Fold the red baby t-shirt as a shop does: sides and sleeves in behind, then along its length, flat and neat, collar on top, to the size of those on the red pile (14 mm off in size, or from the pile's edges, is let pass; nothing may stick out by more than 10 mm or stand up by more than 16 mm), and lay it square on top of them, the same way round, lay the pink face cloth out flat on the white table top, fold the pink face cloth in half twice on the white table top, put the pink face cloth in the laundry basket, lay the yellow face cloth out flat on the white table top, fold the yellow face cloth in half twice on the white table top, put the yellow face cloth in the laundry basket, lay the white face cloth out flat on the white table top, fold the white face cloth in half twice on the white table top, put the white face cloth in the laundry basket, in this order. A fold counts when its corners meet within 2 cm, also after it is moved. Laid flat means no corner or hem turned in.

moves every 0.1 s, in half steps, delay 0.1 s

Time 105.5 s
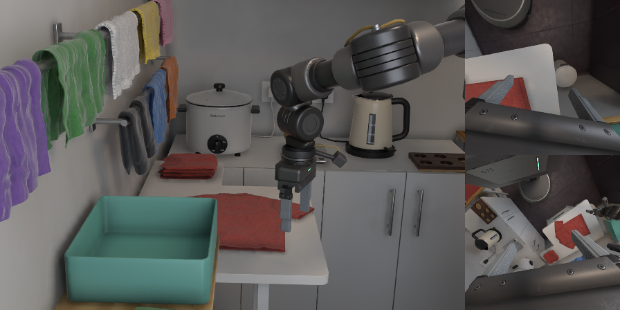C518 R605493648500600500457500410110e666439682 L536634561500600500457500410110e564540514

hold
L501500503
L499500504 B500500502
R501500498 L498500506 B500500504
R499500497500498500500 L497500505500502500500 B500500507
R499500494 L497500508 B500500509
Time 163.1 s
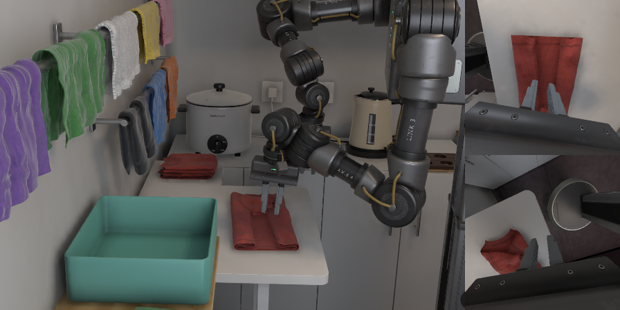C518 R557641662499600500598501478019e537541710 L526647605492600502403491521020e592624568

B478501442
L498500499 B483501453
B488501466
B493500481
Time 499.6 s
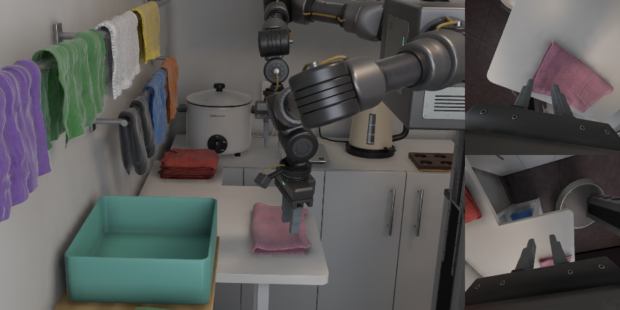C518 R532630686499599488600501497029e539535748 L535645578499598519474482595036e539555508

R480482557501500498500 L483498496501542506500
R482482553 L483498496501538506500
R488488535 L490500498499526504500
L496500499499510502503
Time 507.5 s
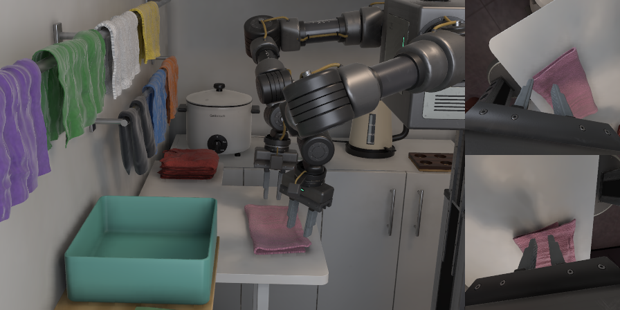C518 R530652638493599490600506497023e523554698 L541649579490598515424482563036e537559512

R532500503 L517506504501462498500
R532500503502500504504 L515506503502462501500
R533500501 L515508503500462500500
R532500500502500504500 L515508503500462500500
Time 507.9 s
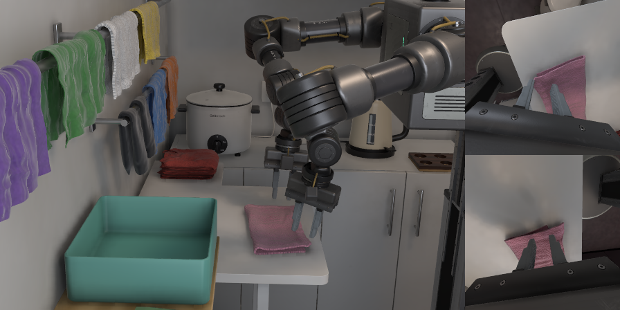C518 R536652639491599491600509497027e523554695 L544650580486598513411482541033e535560516

R530500502 L515508503501462498500
R532500503502500504503 L518508503500462500497
R532500503 L518506503500462500500
R532500500502500504500 L515506503500464500500
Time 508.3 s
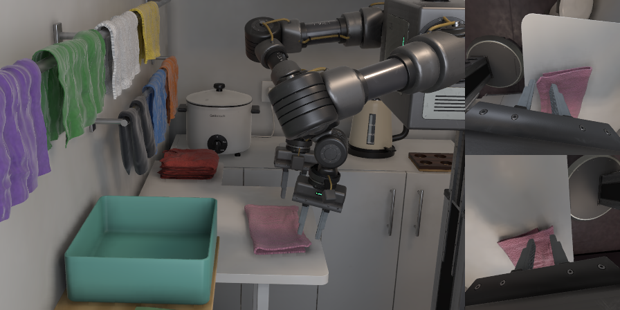C518 R542652639489599492599511497030e523555692 L547652580484598509403482517030e532562521

R519500504 L509504501500476500500
hold
L503500499500498500500
hold
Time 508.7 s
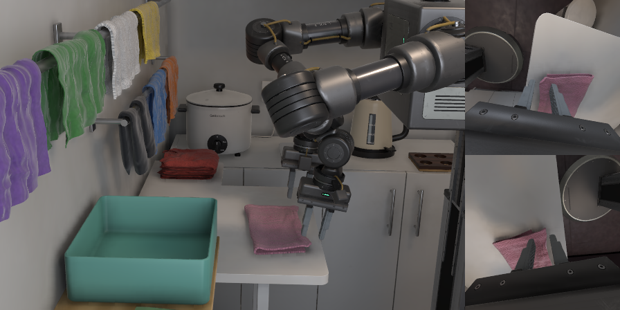C518 R546652639487599493599513497030e524555688 L548652580482598507402482504030e529563527

hold
R501512498 L499510502
R501524498 L501522503501498498500
R503534499 L501530503
R501532498 L500528500e508518491
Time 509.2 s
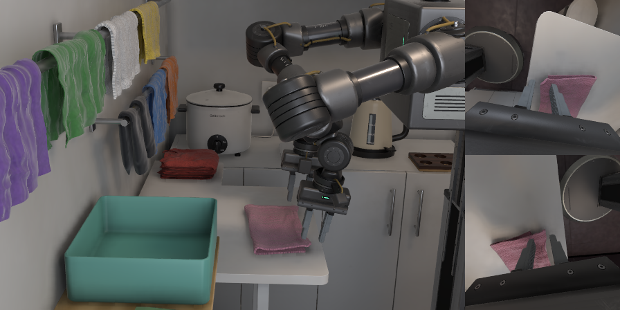C518 R546655639487599493599512497030e524557688 L548655581483598507402483503030e530565527

R500524500 L499522502e505514496
R502516501 L499514502
R501510503 L501510503
R500508500 L500508500
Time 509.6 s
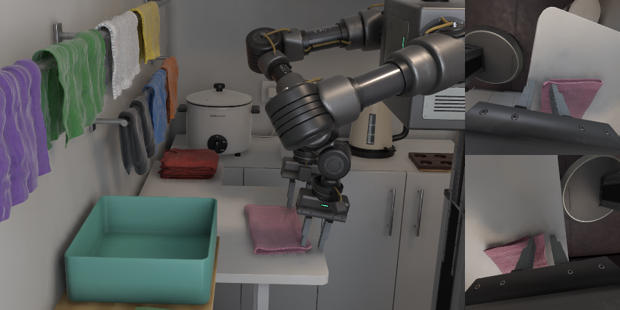C518 R546659639487599493599512497030e525562688 L548659581483598507402483503030e531568526

R500506500
L500502500
hold
hold
L500502500
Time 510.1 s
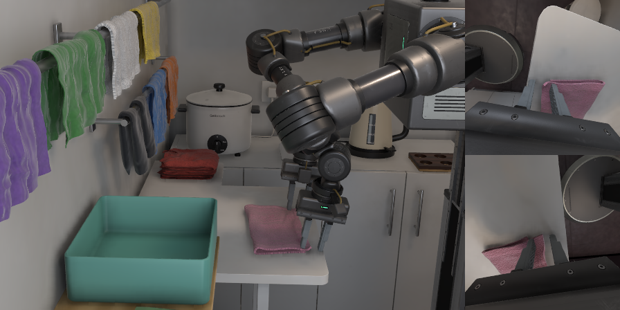C518 R546660639487599493599513497030e525563689 L548660581483598508402483503030e532569525

R500502500
R500504500 L500504500
R500504500 L500504500
L500504500
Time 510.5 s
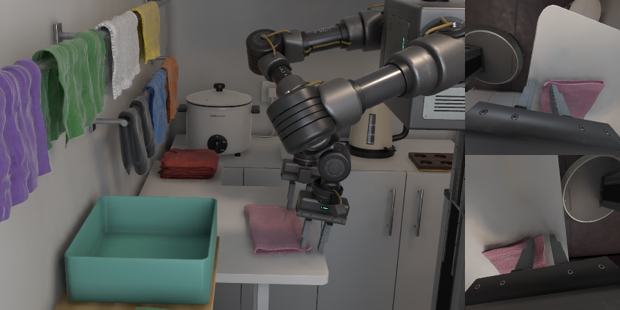C518 R546660639487599493599512497030e525563689 L548660581483598508402483503030e532570525

L500506500
R498504499500500500497 L500504500500500500497
L497504501
R496504499500500500493 L496504499500500500493
R493502500 L493502500
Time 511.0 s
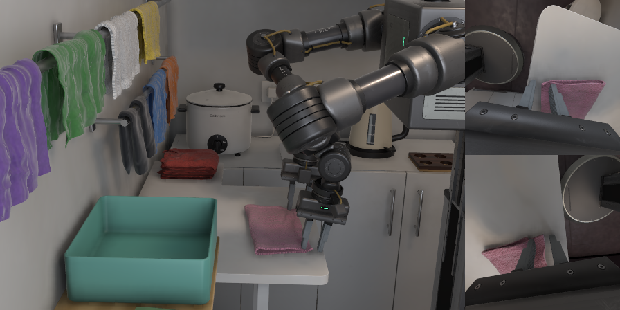C518 R546660639488599493599512497027e525563689 L548660581483598507402483503027e532570525

R493502500500500500497 L493502500500500500497
R493502500 L493502500
R493502500500500500495 L494502501500500500496
R493502500 L494502501
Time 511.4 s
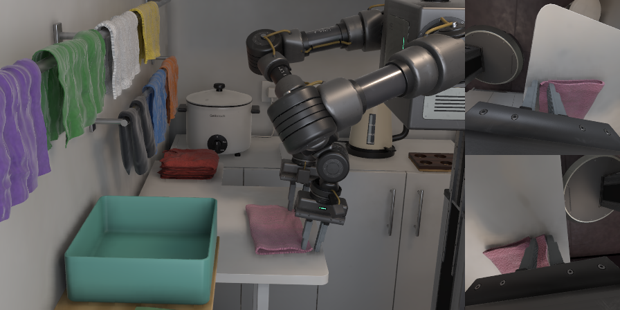C518 R545661639488599493599512497020e525563689 L547660581483598507402483503020e532570525

R496502499500500500497 L494502501500500500496
R496502499 L493502500
R493502500500500500494 L493502500500498500494
R490502500500500500494 L490502500501498498494
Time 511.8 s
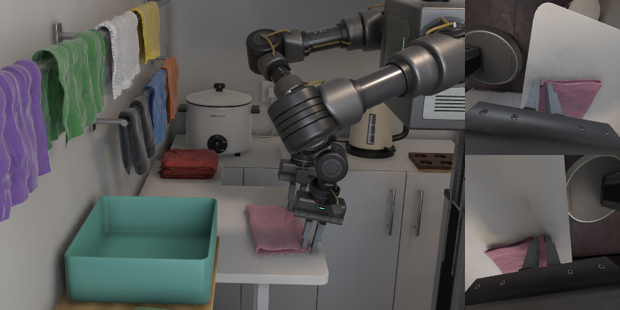C518 R544661639488599493599512497013e525563689 L546660581483598507402483503012e532569524

L493502500
R494504501 L493502500500500500500
hold
hold
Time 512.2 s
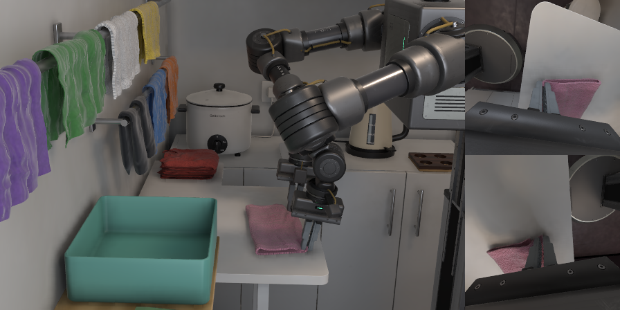C518 R543660639487599493599512497006e525563690 L545660581483598508401483502004e532569524

R497502501
hold
hold
R499504502500500500490
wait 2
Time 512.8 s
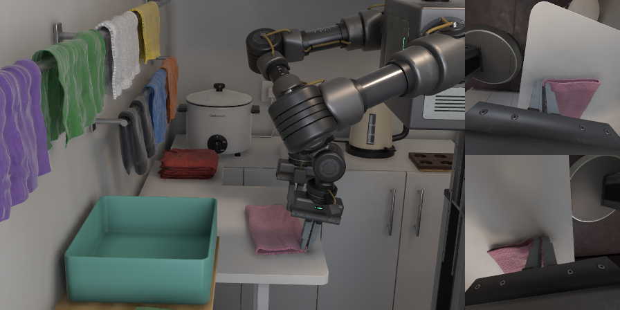C518 R543660639487599493599512497006e525562690 L545660581483598507402483502004e532569524

R500504500
hold
hold
R498486499499500497500 L497484501501500498500
R496466499501500496500 L494464501501502496500
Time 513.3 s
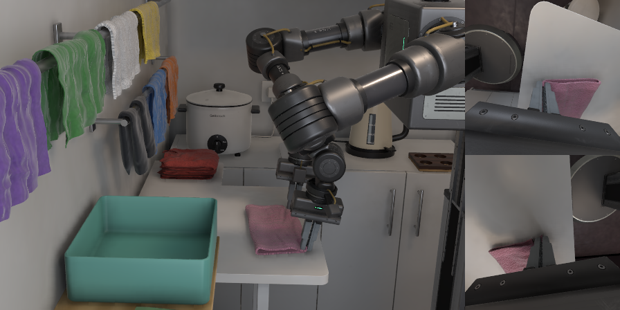C518 R542660639487599493599513497003e525562690 L545660581483598507402483502004e532569524

R488454499 L488450499
R486450500499500497500 L486448500499500497495
R477452501 L481450499499500497500
R473454501 L476452500501500496500
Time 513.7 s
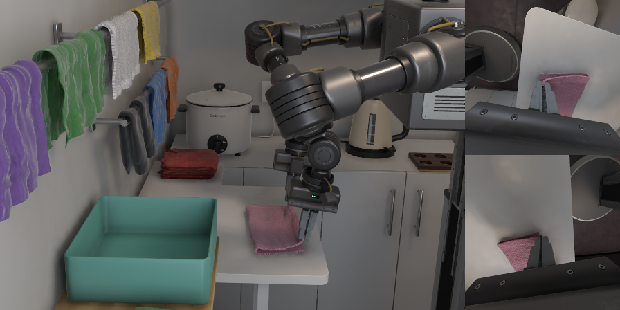C518 R541653639489599493599511497002e523556691 L543652581485599508401485503003e531561523

R467456499498500499500 L470454498
R462458498 L465458498502500497500
R457462499499500497500 L461462497
R452466499e499466512 L457466499501500496500
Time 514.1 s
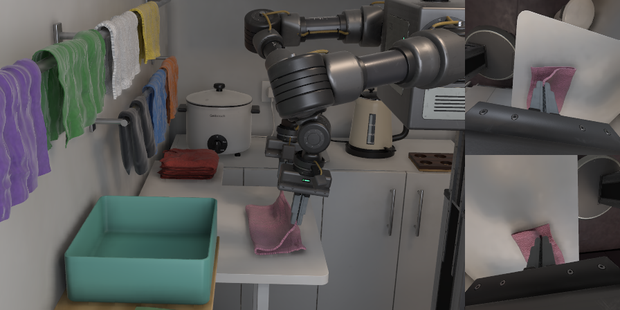C518 R534644639490599492599510497002e523548695 L538643581487599508401487503002e531552521

R448472498e500468514 L454470500
R442474499e500472510 L451474497499500497500
R442480499498502499500e501484513 L448478498499500497500
R440482499e500486510 L446482497
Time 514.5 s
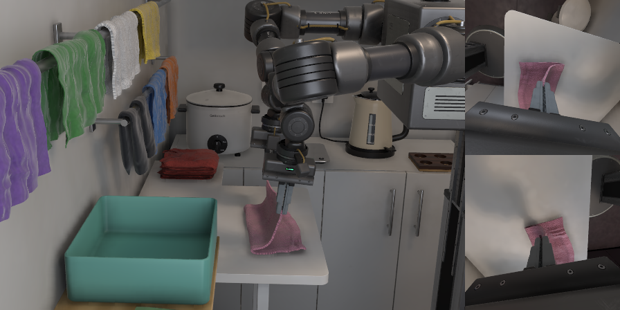C518 R525638638491599492600509497002e523542697 L529637580489599509401489503002e532547518

R438490498e501492503 L443488497501500496500
R441492498 L446492497
R461498500 L465498498
R483496500500500500500 L486498500
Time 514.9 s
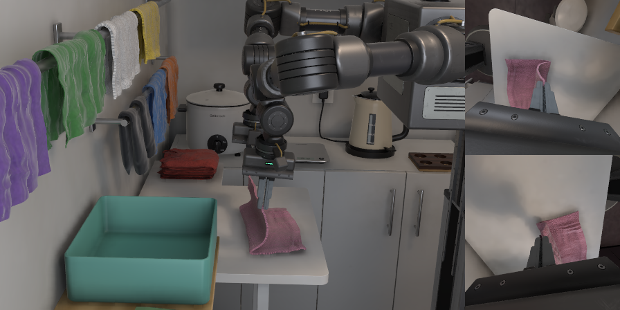C518 R513635638492599492600508497002e523540698 L518634580492599509400492503002e532544518

hold
hold
hold
hold
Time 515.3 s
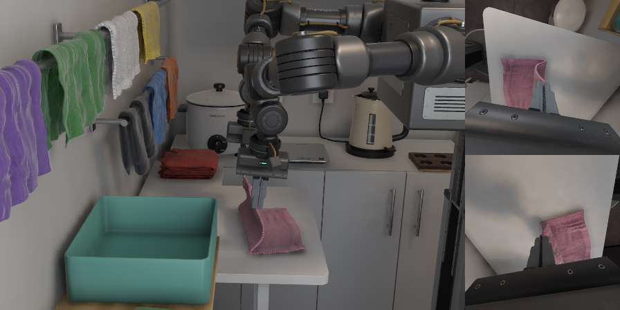C518 R511635638492599492600508497002e523540698 L516634580492599509400491503002e532544518

hold
hold
R500500500
hold
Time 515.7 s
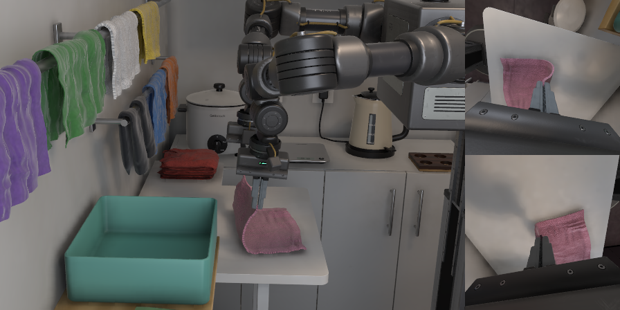C518 R511635638492599492600508497002e523540698 L516634580492599509400491503002e532544518

hold
hold
hold
hold
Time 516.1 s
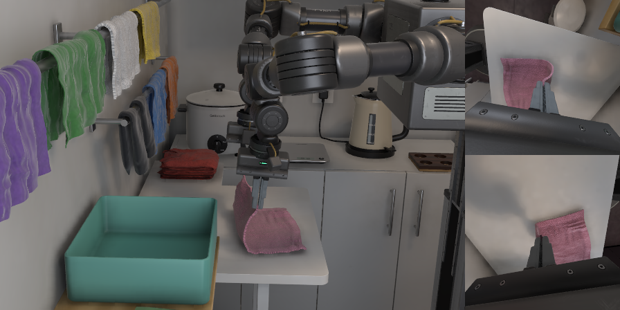C518 R511635638492599492600508497002e523540698 L516634580492599509400491503002e532544518

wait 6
R504500501 L503500499
R517502500499500504500 L517502500501500503500
R533504501497498508500 L533504501503500507500e502500494
R543508501499498509500 L545508502502500508500
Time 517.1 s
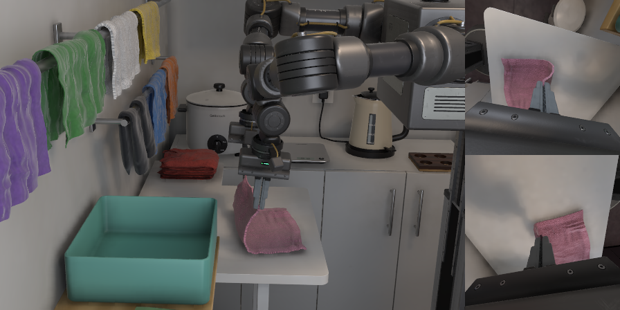C518 R512635638490599492599510497002e523540698 L518635580491599509401490503002e532544518

R546510500499500509500 L547510503502500508500
R546516500500500510500 L545516502502500508500
R542520500499500509500 L540520501503500509500
R539524500499500509500 L539524500502500511500
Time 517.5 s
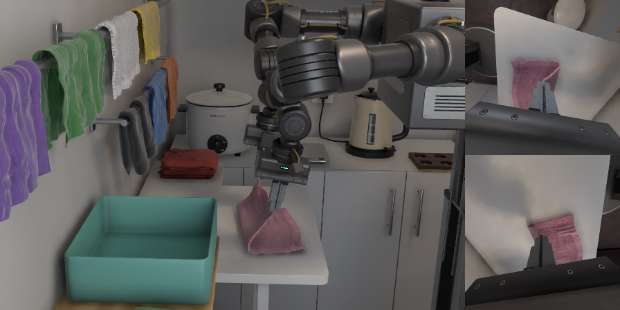C518 R521638638484598491599516497002e523542698 L527637580484598510401484503002e533546517

R536528501499500509500 L538528502500500510500
R533532501500500510500 L535532502500502510500
R530534502499500512500 L532536503502502508500
R526536501499500512500e501528474 L526538501502500511500
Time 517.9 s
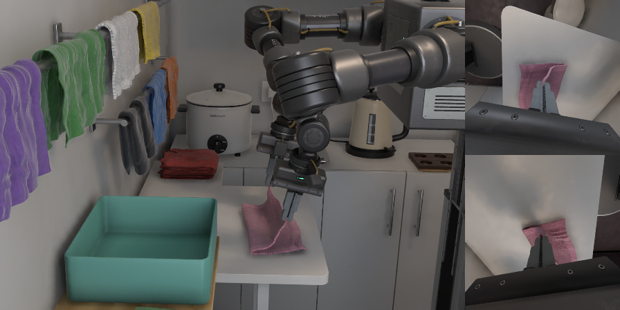C518 R528643638478597490597522497002e523547695 L534643580478597511403477503002e532552518

R526538498498500510500 L524540500502500511500
R520542499500500510500 L519542501502500511500
R516544501500500510500 L516544501502500508500
R509544501500498510500 L510546500500500510500
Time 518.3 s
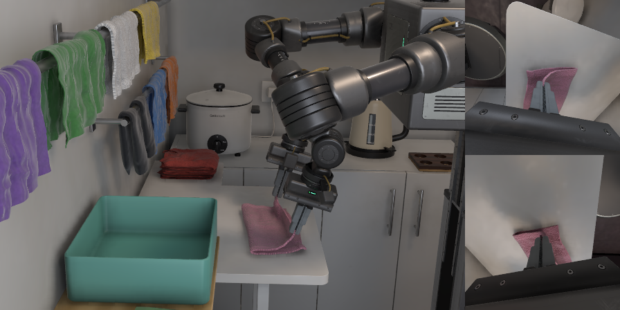C518 R532651638471595490596529497002e523554691 L538651581471595513404471503002e533562519

R506542502499498509500 L507544500502500508500
R503528499498500506500 L503528499503500507500
L500512500
hold
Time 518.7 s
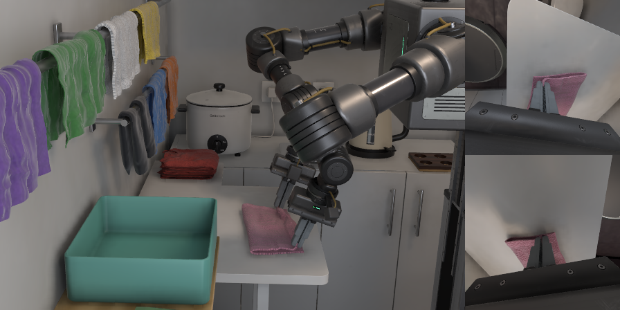C518 R533658638466593489594534497002e524561689 L539658581467593514406466502002e537572517

hold
hold
R500500500
hold
L502500501498500499500
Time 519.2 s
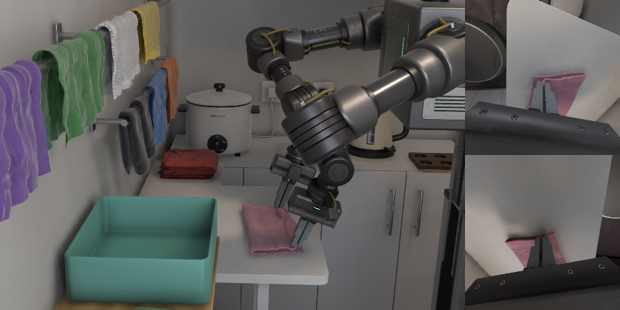C518 R533658638466593489594534497002e525561689 L539658581467593514406466502002e538572515

R500502500501500496500 L504502501498500496500
R502504501500500490510 L506502499497502491510
R504504501501500484507 L506502499497500483507
R507502500501500481509 L506500499496500481514
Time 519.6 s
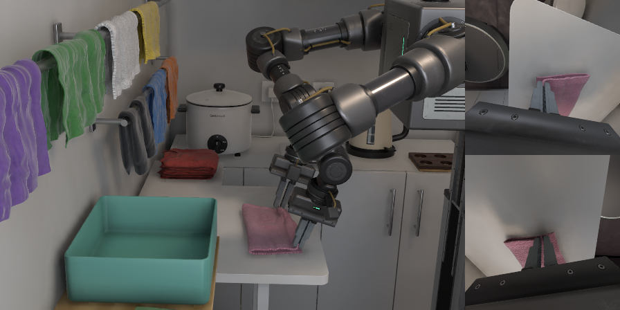C518 R534658638470595489595530497012e524561690 L540658581471595513405470504002e537571517

R507498500502500480500 L507500500496498481500e485476511
R504498501501500481500 L507500500495500482500
R503500499503500485500 L503498502496500485500
R504500501504502488500 L504500501495500487500
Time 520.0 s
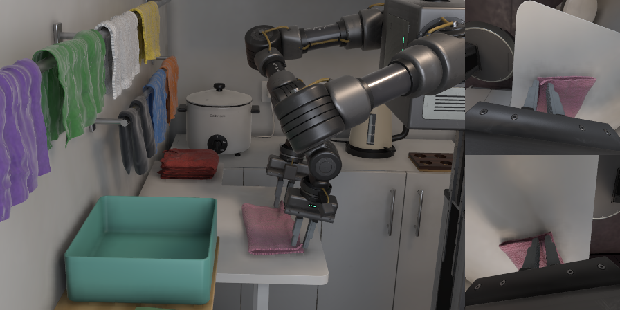C518 R535658638483598490598517497013e524561694 L541658581483598510402483504016e535567519

R508500498502502490500 L507500500497498491500
R513500499502500490500 L511500498497500491500
R514502500502500490500e498494499 L513500499498500489500
R513500499502500490500 L513500499498500489500
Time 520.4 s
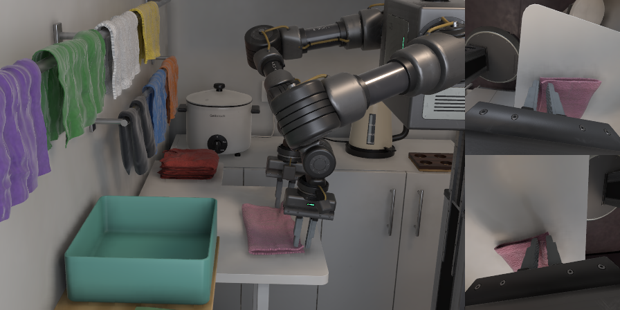C518 R537658638490599492599510497016e524560694 L543658580490599508401490504016e533566521

R512500501502500490500 L513500499498500489500
R510502500501500491500 L510502500498500492500
R507504500500500493500 L507504500497500493500
R502504501502500494500 L503506499496500495500
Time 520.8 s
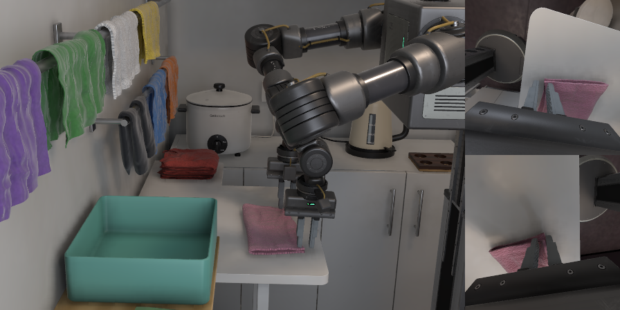C518 R539659638496600493600504497016e524560693 L545658580497600507400497503016e533565521

R499504502502500494500 L502506501496500495500
R500496500 L500496500498500496500
R502482501 L500480500
R500468500 L500466500501500498500
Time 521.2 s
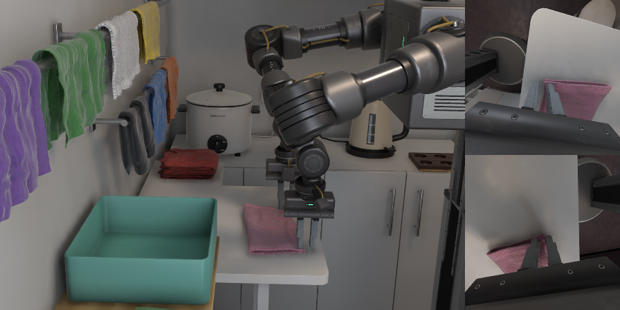C518 R539658638500600494600500497016e524560693 L545658580500600505400500504016e532565523

R500462500 L500462500503500499500
R500460500498500499500 L500460500
R502460501 L500462500
R500470500 L500470500
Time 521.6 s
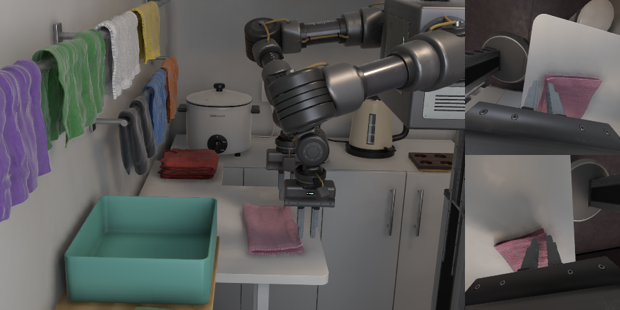C518 R539651638500600494600500497016e523555694 L545651580500600506400500504016e531560522

R500484500 L500484500
R500496500
hold
hold
R494498515494500501500 L496500502502514501500
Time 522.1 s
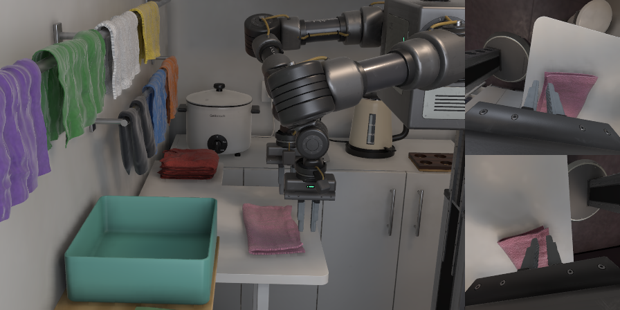C518 R539648638500600493600500497016e523552695 L545648580500600506400500504016e531557522

R490498532492500502503 L492502502502528504503
R486498544490500500500 L489502502502538504500
R485498546490500500504 L489502502501540503504
R485496543490500500500e510496573 L489502502501538503500e498494499
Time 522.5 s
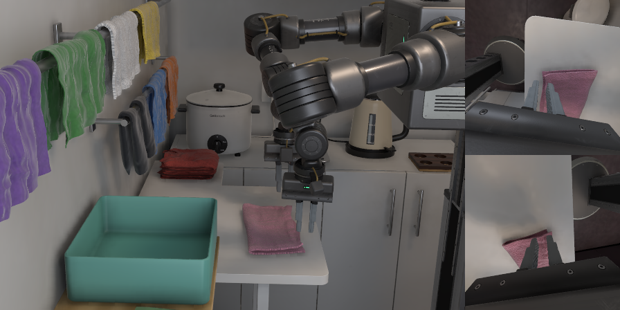C518 R537648643499599489600500497019e523553703 L544649580500600507402498519017e531557521

R486496541490500500500e511494571 L488504499501538503500
R486496541490500500500 L488504499502538504500
R485496543490500500500 L488504499502538504503
R485496543490500500500 L489502502499538504500
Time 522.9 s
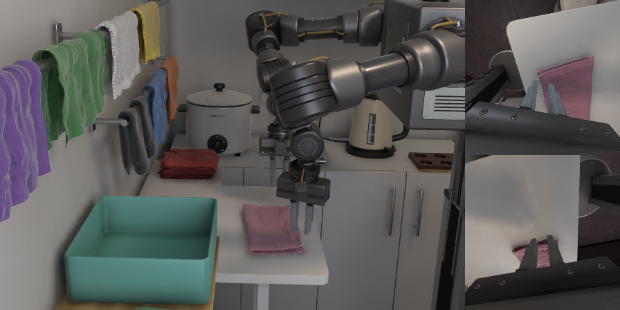C518 R534647651499598482600500497020e526552718 L541649580500600508410496544020e532557520

R486496541490500500504 L489502502499538504500
R485498543490500500500 L489502502501538503500
R485498543490500500505 L488504499502538504504
R486496541490500500500 L488504499502538504500
